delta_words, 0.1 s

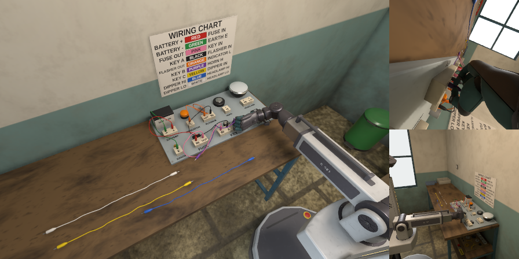R 180 788 718, -78 35 52, -54 4 -84, 0, tips 14 39 104, 19 56 103, 7 32 70, -8 29 64, -17 31 56. Base. Camera 841, -2 76 65, 100 3 0

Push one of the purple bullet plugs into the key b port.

R right 0 tipnear 3 cw 1 tipright 5t505510494i502491494m500499499r499500498l500501499 B500500500
